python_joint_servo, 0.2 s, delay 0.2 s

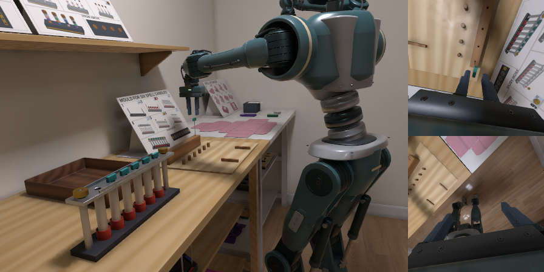R joints 143 49 -112 110 -52 97 -123, 361 -208 423, 0 0 -100, 0 -100 0, 110. L joints 83 16 -83 48 81 -90 -27, 617 149 170, 0 0 -100, 86 50 1, 27. Torso joints 457. Base. Camera -526 937 377, 78 -58 -23, -60 -80 -5
right.servo_j([2.495, 0.847, -1.958, 1.928, -0.910, 1.691, -2.139])
right.gripper.move(0.110)
left.servo_j([1.457, 0.271, -1.440, 0.846, 1.417, -1.572, -0.475])
left.gripper.move(0.027)
torso.move(0.457)
base.move(0.000, 0.000, 0.000)

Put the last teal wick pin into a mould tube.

left.servo_j([1.420, 0.265, -1.441, 0.835, 1.405, -1.542, -0.480])
left.gripper.move(0.017)
